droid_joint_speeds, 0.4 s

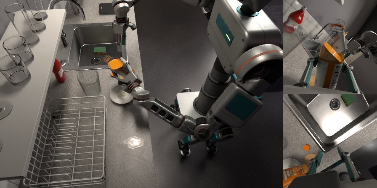R joints 103 27 -105 76 -108 98 -140, 649 -204 129, 6 2 -100, -40 -91 -4, 60. L joints 37 22 -35 88 -89 42 -35, 675 6 158, 43 -91 0, -74 -35 57, 71. Torso joints 337. Camera 620 825 960, -6 -60 -80, -100 9 0

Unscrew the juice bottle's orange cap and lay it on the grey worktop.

[0.00, 0.01, 0.00, 0.01, 0.00, 0.00, 0.00, 0.58, 0.24, -0.15, 0.00, -0.50, 0.23, 0.31, 0.17, 0.53, 0.000]
